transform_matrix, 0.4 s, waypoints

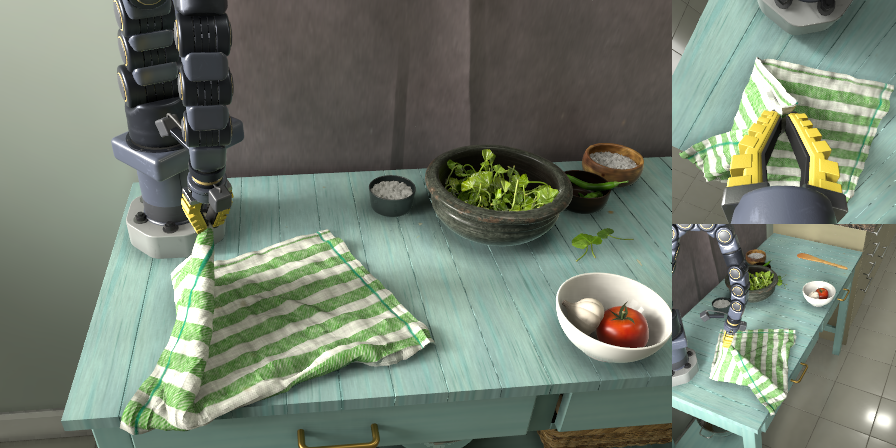R 185 -75 149, -30 12 -95, 27 96 4, 0. Camera 792 -528 669, -52 62 -58, 77 64 0
matrix: -0.916 0.268 -0.299 0.185 0.243 0.963 0.121 -0.075 0.320 0.038 -0.947 0.149; gripper: 0.000

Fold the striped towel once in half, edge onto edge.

matrix: -0.913 0.286 -0.293 0.211 0.323 0.942 -0.087 0.013 0.251 -0.174 -0.952 0.138
